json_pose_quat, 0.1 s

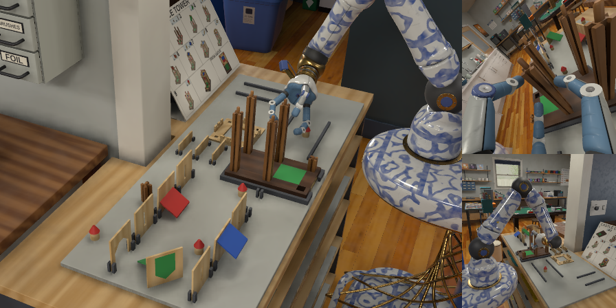R 411 190 161, -6 96 -29, 44 -23 -87, 56, tips 0 -36 147, 31 18 147, -32 18 147. Base. Camera 37 1525 991, 30 -77 -57, -92 -40 4
{"arm": {"position": [0.411, 0.190, 0.161], "rotation": [0.587, -0.777, -0.196, -0.112], "gripper": 0.056, "thumb": [0.000, -0.036, 0.147], "index": [0.031, 0.018, 0.147], "middle": [-0.032, 0.018, 0.147]}, "base": [0.000, 0.000, 0.000]}

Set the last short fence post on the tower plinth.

{"arm": {"position": [0.411, 0.173, 0.165], "index": [0.031, 0.018, 0.146], "middle": [-0.031, 0.018, 0.147]}}
